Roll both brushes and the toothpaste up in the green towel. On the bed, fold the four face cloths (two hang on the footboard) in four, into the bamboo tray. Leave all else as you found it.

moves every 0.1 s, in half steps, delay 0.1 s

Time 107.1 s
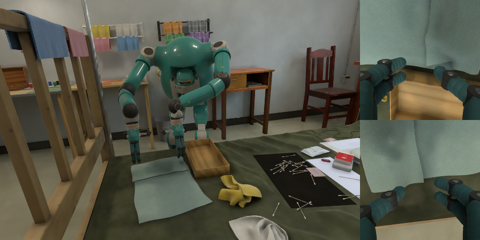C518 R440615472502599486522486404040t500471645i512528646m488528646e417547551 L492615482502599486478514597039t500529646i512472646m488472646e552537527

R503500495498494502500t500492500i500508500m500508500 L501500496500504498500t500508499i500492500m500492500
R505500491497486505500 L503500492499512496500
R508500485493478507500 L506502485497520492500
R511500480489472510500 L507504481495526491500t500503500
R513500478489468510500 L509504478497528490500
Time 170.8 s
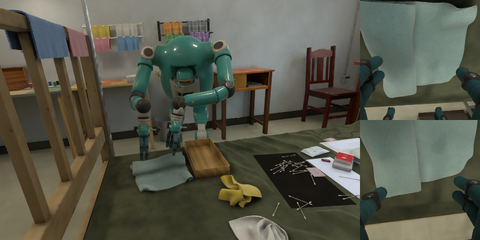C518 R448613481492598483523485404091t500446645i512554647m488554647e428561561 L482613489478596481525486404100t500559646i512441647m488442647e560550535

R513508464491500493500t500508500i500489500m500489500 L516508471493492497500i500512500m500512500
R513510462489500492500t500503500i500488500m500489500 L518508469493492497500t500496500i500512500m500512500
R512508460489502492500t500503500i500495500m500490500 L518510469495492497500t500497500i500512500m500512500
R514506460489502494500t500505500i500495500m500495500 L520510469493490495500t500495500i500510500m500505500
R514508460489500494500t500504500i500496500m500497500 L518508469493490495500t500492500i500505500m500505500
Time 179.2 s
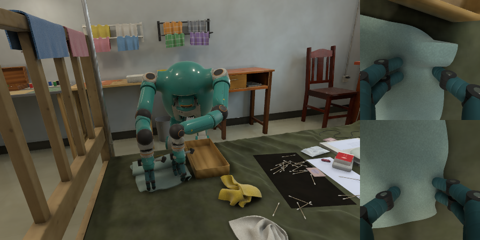C518 R457640455501600496519496402047t500463646i512524647m488529647e441581531 L491640469500600500539500408041t500526646i512468647m488468647e547578518

Rt500501500i500494500m500494500 Lt500494500i500501500
Ri500493500 Lt500494500m500501500
Rt500501500i500493499m500494500 Lt500494500i500501500
Ri500492499m500494500
Ri500492499m500494500 L500514500t500488495i500510498m500510498
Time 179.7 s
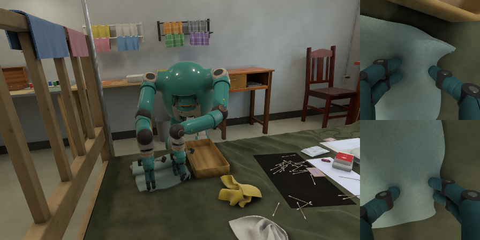C518 R457640455501600495519495402042t500462646i512518648m488525647e441581531 L491640469500600500539500408036t500520646i512466647m488467647e548578518

Ri500493499m500493499 Lt500477489i500520496m500520495
Rt500501500i500494499m500498499 Lt500470483i500526492m500527492
Ri500494500 Lt500478488i500523493m500523493
Ri500494500 Lt500486492i500520494m500517495
Ri500494500 Lt500488494i500519495
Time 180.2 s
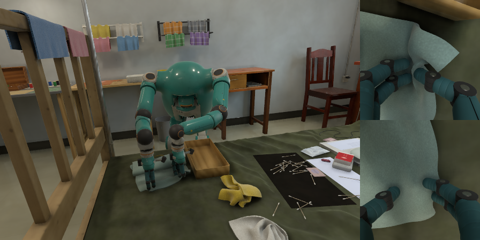C518 R457640455501600495519495402038t500462646i512512647m488524647e441581531 L491641469500600500539500408002t500500637i512478644m488482643e547579518

Ri500497499 Lt500487494
Rt500514498i500488495m500491498 Lt500486493i500519494m500515495
Rt500526493i500480490m500482494 Lt500486492i500520494m500516495
Rt500533488i500475486m500476491 Lt500485491i500521493m500517494
R498510502t500527489i500479489m500479492
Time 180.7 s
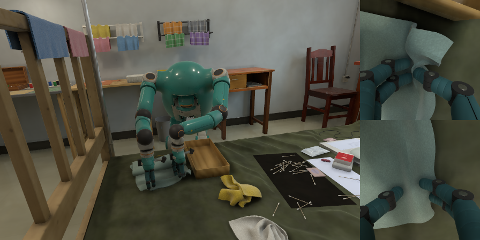C518 R457641456501600496519496402011t500478643i512499643m488513643e441581531 L491640469500600500539500408001t500499639i512478645m488483644e547579518

Rt500519492i500483492m500486495
Rt500519493m500489497
Ri500482492m500488496
Rt500521491i500482491
Rt500522490m500487494
Rt500523490i500482490m500487494
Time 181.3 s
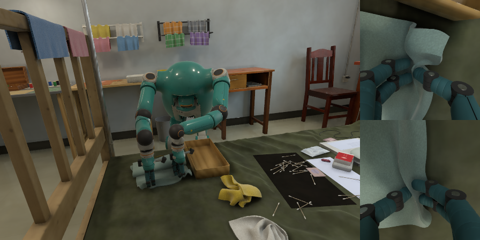C518 R457641456501600496519496402002t500481643i512496644m488504643e441581531 L491640469500600500539500408001t500499639i512478645m488483644e547579518

hold
Rm500487494
hold
hold
Rm500486493
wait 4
R499500504500500500500 L504502499
R497490507498500500500 L504492501
R495474509t500524489 L501478508496500499500i500521493
R496460511496500499500 L500464512494500499500t500484490m500518493
R496460517494500499500 L498460514494500499500
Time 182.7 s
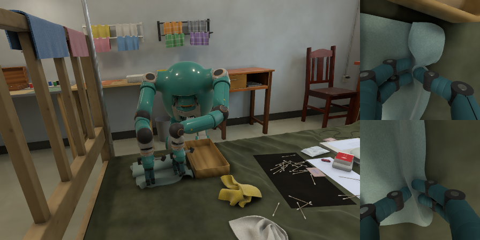C518 R457638457501600495519495402002t500481643i512496644m488504642e439584532 L491638470500600498539498408001t500499640i512480645m488483645e549579517

R495466519494500499500 L496464517494500499500t500483490m500518493
R493468521494500499500 L495466523494500499500i500521492
R494468525494500499500 L494468527494500499500t500482489m500518492
R494470531494500499500 L494472529494500499500i500522491m500519492
R493472535494500499500 L495474533494500499500
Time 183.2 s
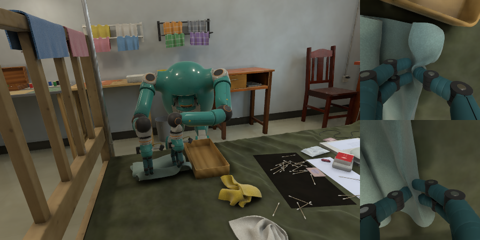C518 R456628462502599489519488402002t500481643i512497645m488504643e433590537 L490628475501600492539492408001t500499640i512480646m488483645e553579517

R493476535494500499500 L493476533494500499500
R495482533496500499500 L492480531496500499500
R496488527498500498500i500481488 L496486525498500498500e503498495
R496492517498500500500 L497492519498500498500t500482488e505494493
R497496508 Le503494495
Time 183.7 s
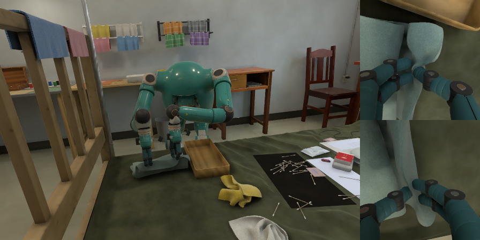C518 R454622471504598483519483403002t500481643i512497645m488504643e429597543 L488622483502599487539487409001t500499640i512480646m488483645e555580517

R498498502500500500500
L500500500
hold
hold
hold
hold
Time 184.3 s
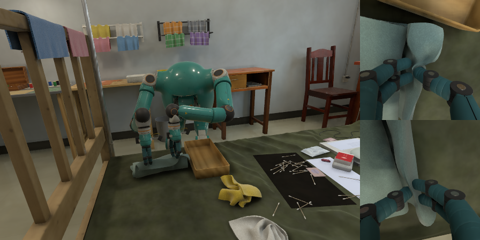C518 R454622472503598483519483403002t500481643i512497645m488504643e428597544 L488622484503599486539486409001t500499640i512480646m488483645e556579516

R500502500e499494504 L500502500e501496504
Re499490506 Le499492506
R500502500e501486508 Le499488508
Re501484510 Le499486510
Re502478512 Le500480512
Re502476514 L500502500e500478512
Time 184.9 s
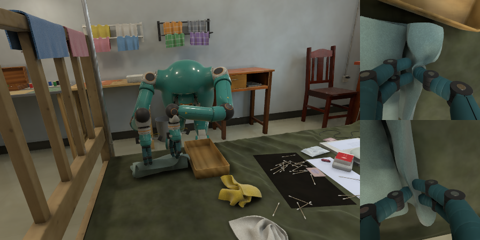C518 R454622472503598483518482403002t500481643i512497645m488504643e428594546 L488622484503599486539486409001t500499640i512480646m488483645e556576518

Re504472514 Le498476514
Re504470514 Le498474516
Re504466516 L500502500e496470517
Re504464516 Le496470517
R500502500e506462513 Le496470517
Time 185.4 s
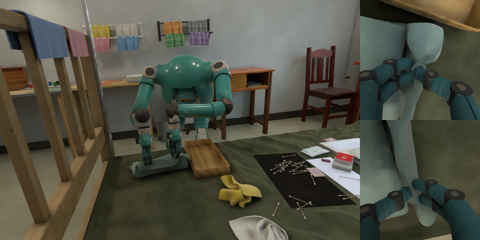C518 R454622472504598483518483403002t500481643i512497645m488504643e429584550 L488622484503599486539486409001t500499640i512480646m488483645e555568523

Re506462513 Le494468517
Re506462511 Le492468517
Re508462511 Le492468517
Re508462511 Le492468517
Re507462509 Le490470516
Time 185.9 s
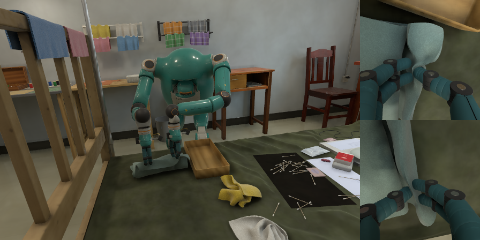C518 R454622472504598483518483403002t500481643i512497645m488504643e431574553 L488622484503599486539486409001t500499640i512480646m488483645e552559527

Re507462507 Le490470516
Re509460505 L500500502e490470516
R502500502e509460505 Le488468516
Re511460504 Le486468514
R500500500e510458503 Le484468514
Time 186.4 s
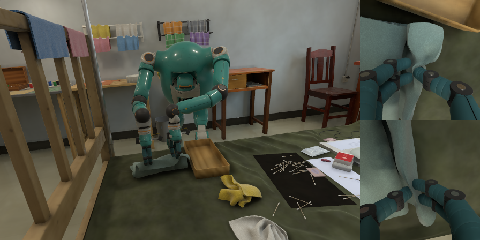C518 R454622472504598483518483403002t500481643i512497645m488504643e434563554 L488622484503599486539486409001t500499640i512480646m488483645e549550531

Re512456500 Le482466515
Re514454500 L500500500e480466517
Re512458498 L502500500e482470515
R500498500500498500500e510466497 Le484474513
Re510472497 L500498500e485480510
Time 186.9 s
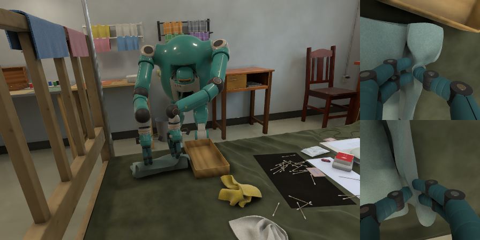C518 R454622472504598483518482403002t500481643i512497645m488504643e436553554 L488622484502599486539486409001t500499640i512480646m488483645e544543535

Re508476497 Le487482508
hold
Re504486499 Le493490505
R500498500
hold
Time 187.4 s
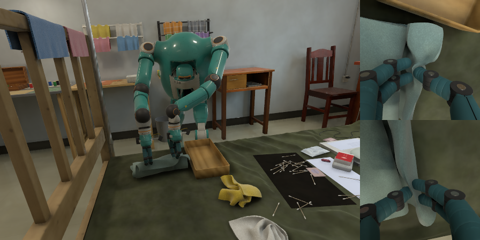C518 R454622472504598483519483403002t500481643i512497645m488504643e439547553 L488622484503599486539486409001t500499640i512480646m488483645e541538537

hold
hold
hold
hold
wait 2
R499496506 L499496506
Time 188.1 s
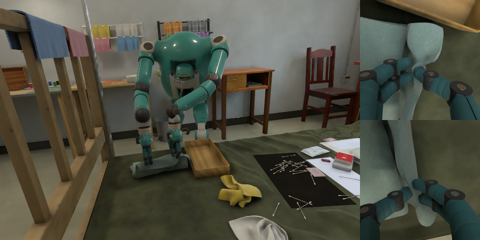C518 R454622472504598483519482403002t500481643i512497645m488504643e439547553 L488622484502599486539486409001t500499640i512480646m488483645e541538537

R496494513498500500500 L498494514498500500500
R494494525496500501500 L498492525496500499500
R492492531496500499500 L494492531496500499500
R491494536496502499500 L493492533496500499500
R493494535496500499500m500486493 L494494531496500499500
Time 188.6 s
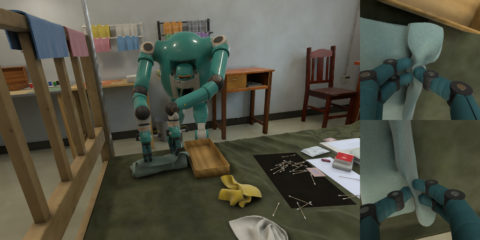C518 R453620479504598480518479404002t500481643i512497645m488504643e433555562 L487620491503598483539483409001t500499640i512480646m488483645e547542538

R493498537496500501500 L495498533496500499500
R493498535496500501500 L493500533
R493502535496500499500 L493500533498500498500
R493504533496500499500 L495502533496500499500
R491506534496500501500 L495506533
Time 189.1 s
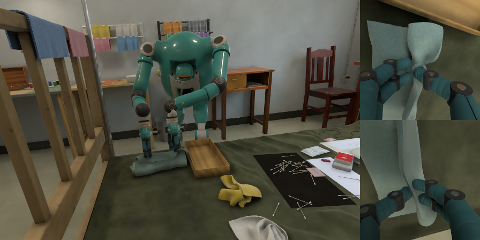C518 R451620488505597476518475405002t500481643i512497645m488504643e427562574 L485620500504598479538479410001t500499641i512480646m488483645e550545540

R493508533496500501500 L494508531496500501500
R493512535496500499500 L492510531496500499500
R493512535 L494512531496500499500
R492512531498500498500 L494514529
R494514527496500499500 L496514525498500500500
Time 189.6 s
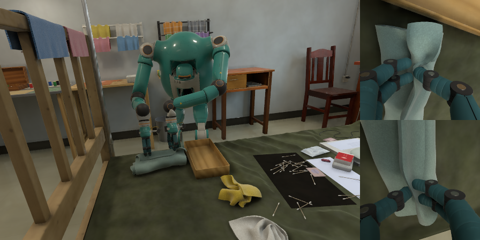C518 R449622497505596473518472406002t500481643i512497645m488504643e424565583 L484622507505597476538476411001t500499641i512480646m488483645e550548542

R495512521 L495510519m500519492
R498508514 L496508515498500498500
hold
hold
R500500500
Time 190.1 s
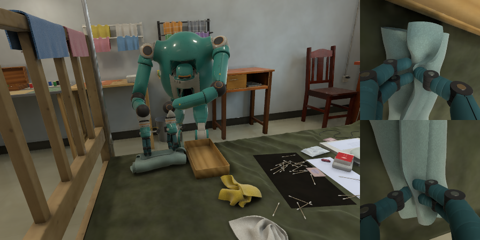C518 R448625501506596471518470406002t500481643i512497645m488504643e423567589 L483624511505597474538474411001t500500641i512480646m488484645e550550544

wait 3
R499500504498500500500 L501500506498500500500
R497500510 L499502510
R495502519496500501500 L496504517496500501500
R494504525494500499500 L493502521494500499500
R494504527494500499500 L493502523494500499500
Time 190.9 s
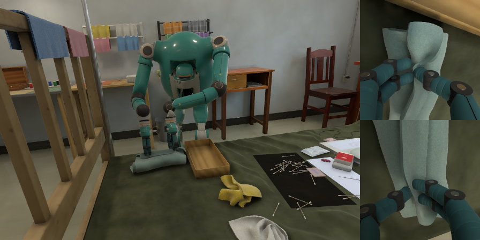C518 R448625503506595469518469407002t500481643i512497645m488504643e422568592 L483625513505596473538473412001t500500641i512480646m488484645e550551545

R496502527494500499500 L495502523494500499500
R496504527494500499500 L497504523494500499500t500481488
R494506527494500499500 L495506523494500499500
R494504525494500499500 L495506523493500497500
R496504525494500499500 L495504523493500497500
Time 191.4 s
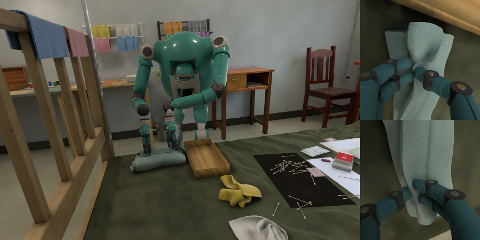C518 R447626510507593464517463409002t500481643i512497645m488504643e420570602 L481625519506594467538467413001t500500641i512480646m488484645e550553548

R496506527494500499500 L495504523494500499500i500522491
R494506527494498499500 L495506521494500499500
R494506525494498499500 L495508521494500499500
R496508525494500499500 L495508521494500499500
R496510525494500499500 L495508523494500499500
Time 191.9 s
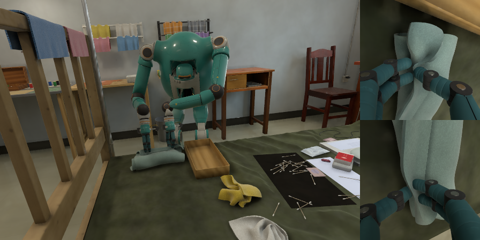C518 R445627518508590458517457411002t500482643i512497645m488504643e417570614 L480627525507592461537461416001t500500641i512480646m488484645e548556552

R496510525494500499500 L495508523494500499500
R496508525494500499500 L497508519494500499500
R497506521494500499500 L498508516494500499500
R498506514 L498508514
R497506510498500500500 L497506508498500498500
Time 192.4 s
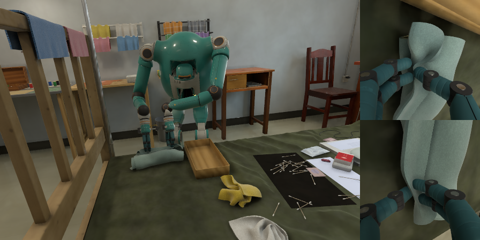C518 R444629524509588453516452414002t500482643i512497645m488504643e417570622 L479629531508589456537456418001t500500641i512480646m488484645e546558555

R499502506498500500500
hold
R500500500
hold
hold
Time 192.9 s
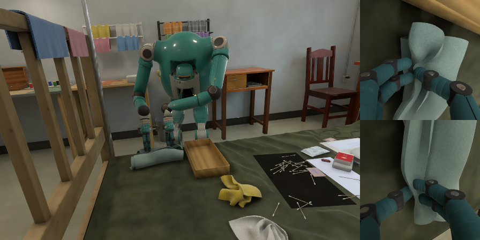C518 R444630525509587452516451414002t500482643i512497645m488504643e417570623 L478629531509589455537455418001t500500641i512480646m488484645e545558555

hold
hold
hold
hold
Rt500518492i500489492m500492495 Lt500488492i500517493m500514494
Rt500504499i500510500m500507501 Lt500508501i500505498m500502499
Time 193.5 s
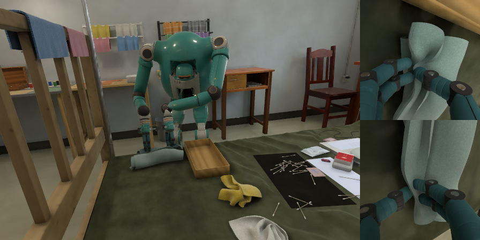C518 R444630525509587452516451414002t500482643i512497645m488504643e417570623 L478629531509589455537455418001t500500641i512480646m488484645e545558555

Rt500492502i500525502m500521503 Lt500526504i500494500m500491501
Rt500488502i500524501m500523503 Lt500529505i500491501m500488502
Rt500487502i500525501m500519502 Lt500524503m500488502
Rt500494501i500513500m500509501 L500500502t500510501
Rm500503501 Lm500498500
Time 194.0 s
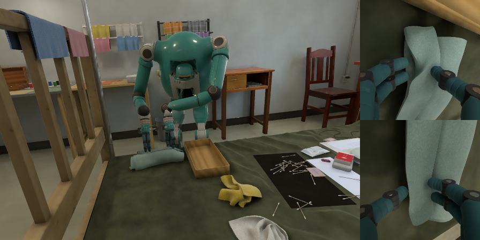C518 R444630525509587452516451414038t500471645i512525646m488527646e416570623 L478629531509589455537455418039t500529646i512473647m488473647e545558555

Ri500501500 L500500500t500499500
Rm500499500
hold
hold
R499492510t500493500i500507500m500507499 L497492508t500506500i500494500m500494500
R497484519t500490500i500510500m500510500 L495482519t500510500i500490500m500490500
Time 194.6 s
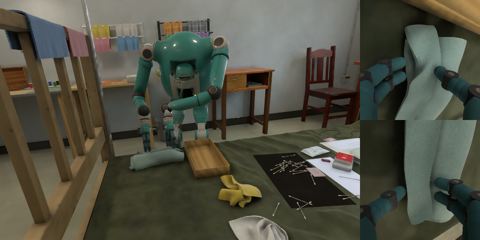C518 R444630525509587452516451414041t500470645i512528646m488528647e416570624 L478629531509589455537455418040t500529646i512472647m488472647e545558555

R494472525 L494472527
R494462525 L496464527
R496458517494500499500 L500460516498498500500e503492490
R499456504486500498500 L507458505
R501456496484500498500 L514458496498500498500
